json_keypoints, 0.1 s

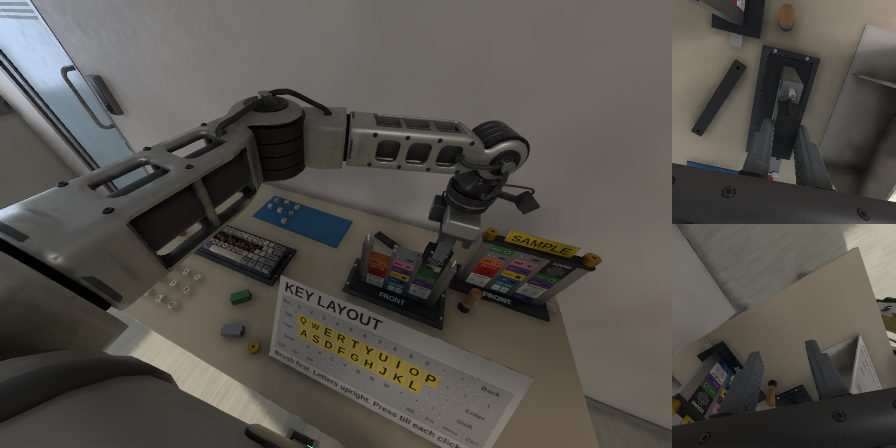R 300 -379 259, 0 0 -100, -94 35 0, 44. L 449 -79 205, 0 0 -100, -100 8 0, 21. Base. Head 19 45. Camera 117 27 555, 67 23 -71, 33 -94 0
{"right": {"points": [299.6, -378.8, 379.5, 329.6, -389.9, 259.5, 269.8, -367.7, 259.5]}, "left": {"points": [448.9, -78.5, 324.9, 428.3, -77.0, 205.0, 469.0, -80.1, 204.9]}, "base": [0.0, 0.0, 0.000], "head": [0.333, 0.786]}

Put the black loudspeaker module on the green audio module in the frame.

{"right": {"points": [299.7, -378.8, 379.4, 329.7, -389.9, 259.5, 269.9, -367.7, 259.4]}, "left": {"points": [448.7, -78.4, 322.9, 438.6, -77.8, 202.9, 458.6, -79.3, 202.9]}, "base": [0.1, 0.0, 0.000]}
